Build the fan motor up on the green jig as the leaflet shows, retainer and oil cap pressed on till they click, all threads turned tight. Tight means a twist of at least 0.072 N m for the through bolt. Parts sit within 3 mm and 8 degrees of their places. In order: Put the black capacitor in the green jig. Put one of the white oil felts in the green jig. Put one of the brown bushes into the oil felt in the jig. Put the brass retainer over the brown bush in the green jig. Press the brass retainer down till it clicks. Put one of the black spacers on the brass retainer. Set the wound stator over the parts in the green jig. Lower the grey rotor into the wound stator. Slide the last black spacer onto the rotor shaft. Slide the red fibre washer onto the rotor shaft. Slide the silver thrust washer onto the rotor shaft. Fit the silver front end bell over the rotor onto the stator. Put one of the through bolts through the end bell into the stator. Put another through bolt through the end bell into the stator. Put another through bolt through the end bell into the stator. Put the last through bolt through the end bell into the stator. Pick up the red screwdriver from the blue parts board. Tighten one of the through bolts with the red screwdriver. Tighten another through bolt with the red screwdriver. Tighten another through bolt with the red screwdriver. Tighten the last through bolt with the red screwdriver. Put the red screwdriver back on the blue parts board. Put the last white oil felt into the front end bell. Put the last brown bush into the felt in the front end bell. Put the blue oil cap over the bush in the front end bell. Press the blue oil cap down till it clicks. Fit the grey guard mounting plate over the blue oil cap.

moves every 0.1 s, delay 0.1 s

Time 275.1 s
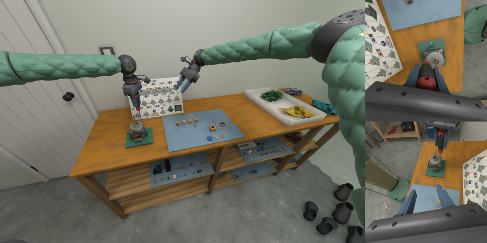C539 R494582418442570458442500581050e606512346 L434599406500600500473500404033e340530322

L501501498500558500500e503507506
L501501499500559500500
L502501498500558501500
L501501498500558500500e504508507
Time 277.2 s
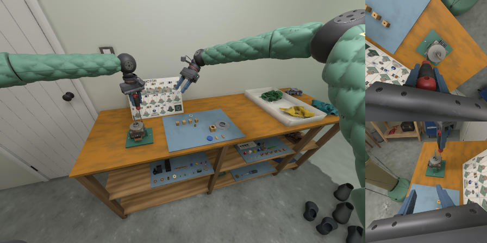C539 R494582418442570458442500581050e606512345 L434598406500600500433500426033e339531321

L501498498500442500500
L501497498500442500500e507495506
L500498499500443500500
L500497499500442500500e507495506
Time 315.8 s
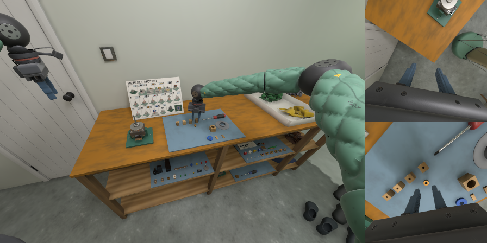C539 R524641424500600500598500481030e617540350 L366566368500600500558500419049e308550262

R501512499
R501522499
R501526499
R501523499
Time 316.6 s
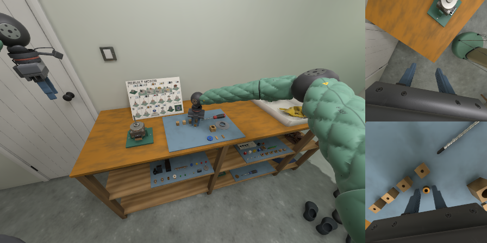C539 R524654424500600500598500482030e615547351 L366565368500600500558500419049e308550262

hold
R501499499500500500479
hold
hold
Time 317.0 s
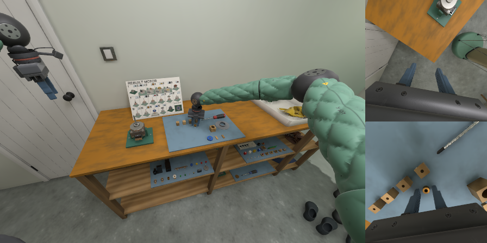C539 R524654424500600500598500482022e615548351 L366565368500600500558500419049e308550262

hold
R501496499
R501488499
R499478498e495491501
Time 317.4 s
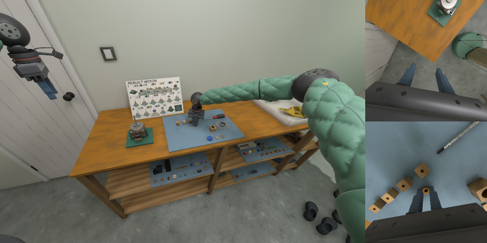C539 R524653424500600500598500482017e615547351 L366565368500600500558500419049e308550262

R491462496e492482501
R480449493e487477502
R466448488e478477505
R454456485
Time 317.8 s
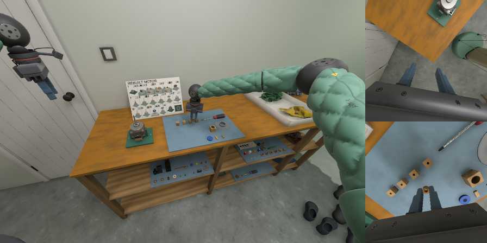C539 R518638422500600500598500481017e614539351 L366565368500600500558500419049e308550262

R445466483
R441474481
R440478481e453494513
R439480480e450493512
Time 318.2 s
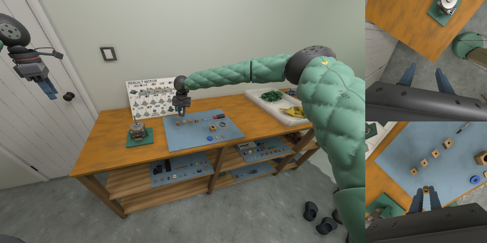C539 R495625416500600500598500481017e602531354 L366566368500600500558500419049e308550262

R439480480e449493510
R439480480
R439480480
R440481481
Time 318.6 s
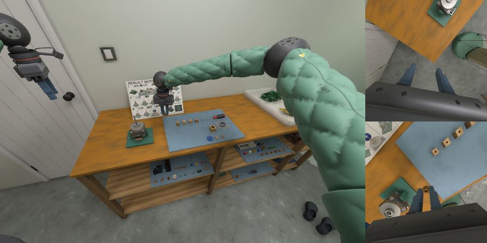C539 R470617408501600500598499481017e584527357 L366566368500600500558500419049e309550262

R439482481e443500504
R439481480e441500502
R439481480e441499499
R445483482
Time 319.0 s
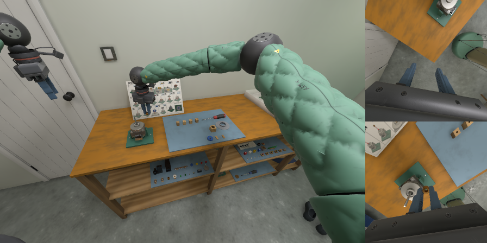C539 R444610400501600500598499482017e563524358 L366565368500600500558500419049e309550263

R460488486
R476494491
R491497496
R499498498
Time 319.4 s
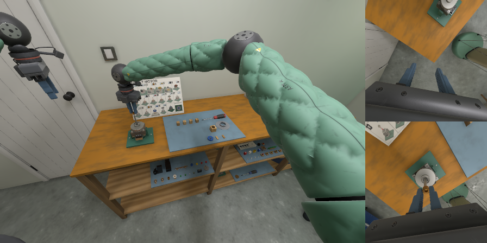C539 R430606396500600500598499482017e549523357 L367565368500600500558500419049e310550263

hold
hold
R500502499
R501504499
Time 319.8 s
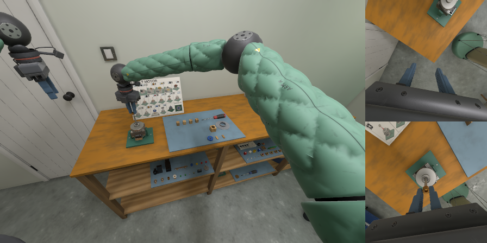C539 R429606396500600500598500481017e548523357 L367565368500600500558500419049e309550263

R501505499
R502504499
R502504499
R502503499
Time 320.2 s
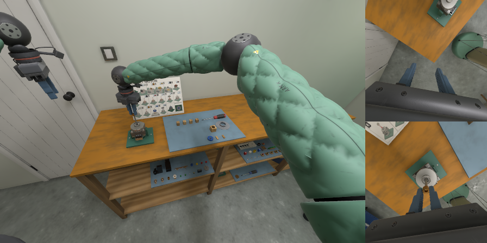C539 R429609396500600500598500482017e548524357 L367565368500600500558500419049e309550263

R501501498
hold
hold
hold
R501504499
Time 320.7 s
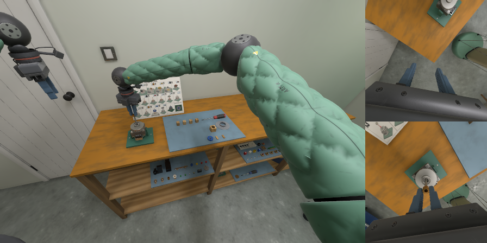C539 R429610396500600500598500481017e548525358 L367565368500600500558500419049e309550263

R501511499
R501518499
R501521499
R501523499
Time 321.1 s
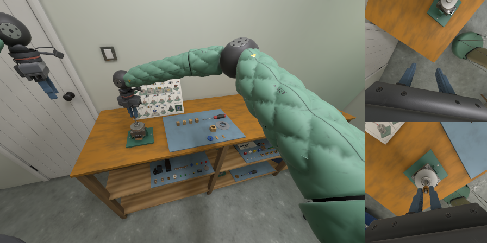C539 R429614396500600500598500481017e547527358 L367565368500600500558500419049e309550263

R501522498e490516502
R501519498
R501514498501500500510
R501507499501500500509
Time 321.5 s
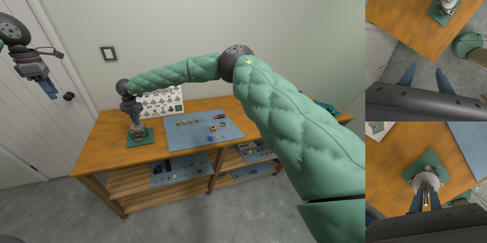C539 R429624396500600500598500481017e546532359 L367565368500600500558500419049e309550263

hold
hold
hold
hold
hold
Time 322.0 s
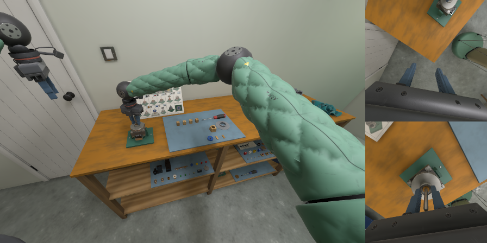C539 R429626396500600500598500481026e546533359 L367566368500600500558500419049e309550263

hold
hold
R502498499
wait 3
R501490499
R501480499
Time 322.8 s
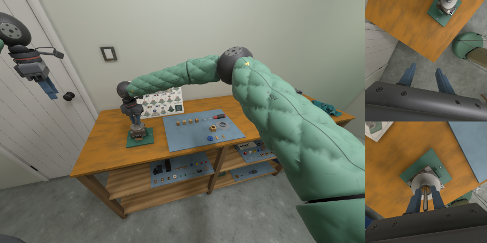C539 R429626396500600500598500481026e546533359 L367565368500600500558500419049e309550263

R501462499
R502449498
R511443498500499500500
R524451498499498500522e517480496
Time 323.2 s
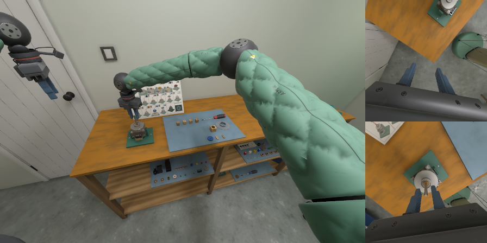C539 R430613396500600501598500481026e548526358 L367566368500600500558500419049e309550263

R542470499499496500500e533487498
R555493497500494500500e544498501
R561512497500494500500e549508502
R561519497500494500500e547511501
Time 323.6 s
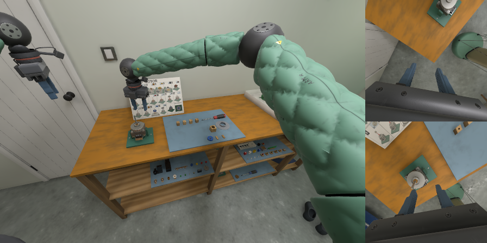C539 R444601396500600500599500487048e563518357 L367566368500600500558500419049e309550263

R559522497499494500500e545514500
R557521497499494500500e544514498
R557521497500494500500
R558522496500493499500
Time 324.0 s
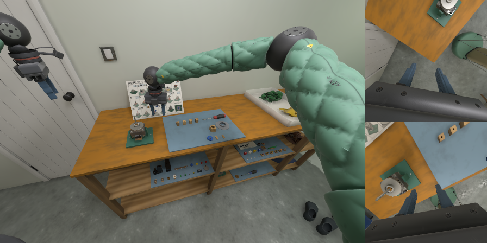C539 R468610395499600500600501496048e585521355 L366565368500600500558500419049e309550263

R560522496500493500500
R560522497500494500500e543515491
R559522498500494500500e540512489
R558522497500494499500
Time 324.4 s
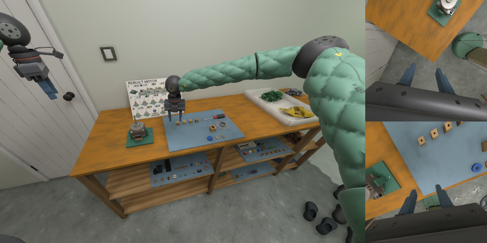C539 R492619394499600500600501505048e606526351 L366565368500600500558500419049e308550263

R559523497500494499500
R559522497500494500500
R559522497500494500500e538516483
R560522497500494500500e537514481
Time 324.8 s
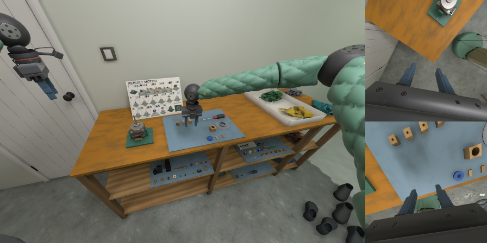C539 R516629393500600500599500514048e625531344 L366565368500600500558500419049e308550263

R556520497500494500500e534514481
R553519497500495500500e531516482
R540515497500496499500
R526510498500497499500
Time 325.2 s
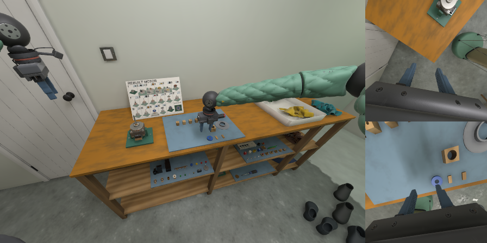C539 R539638393499600500598500522048e642536334 L365565368500600500558500419049e308550263

R513504499
hold
hold
hold
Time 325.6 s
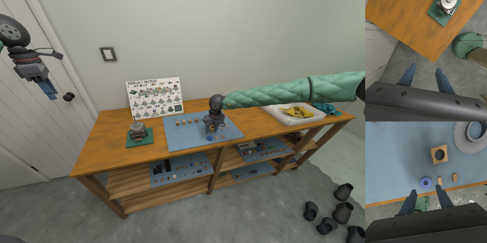C539 R545641393500600500597500525048e646538331 L365566368500600500558500419049e308550263

R501506498
R501515498
R501525498
R501528499e491517510
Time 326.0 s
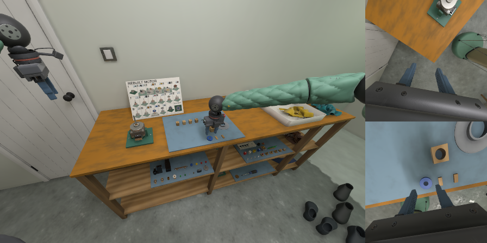C539 R545644392500600500597500525048e646539332 L365566368500600500558500419049e308550263

R501525499e490515510
R500516500e492511508
hold
R501501498
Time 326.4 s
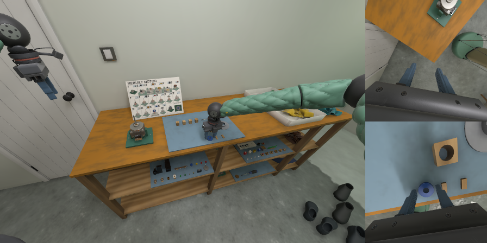C539 R545654392500600500597500525048e644544334 L365566368500600500558500419049e308550262

R501499498
hold
R501499499
hold
